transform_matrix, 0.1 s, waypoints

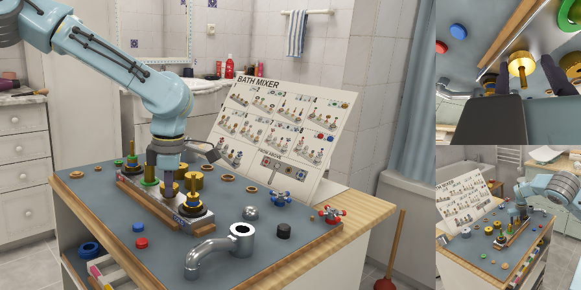R 551 0 871, 0 0 -100, 62 78 0, 50. Base. Camera 188 -541 1179, 64 70 -30, 75 -66 4
matrix: -0.784 0.621 0.002 0.551 0.621 0.784 -0.002 0.000 -0.003 0.000 -1.000 0.871; gripper: 0.050
base: 0.000 0.000 0.000

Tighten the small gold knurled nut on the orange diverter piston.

matrix: -0.783 0.622 0.003 0.551 0.622 0.783 -0.001 0.001 -0.003 0.001 -1.000 0.895
base: 0.001 0.000 0.000
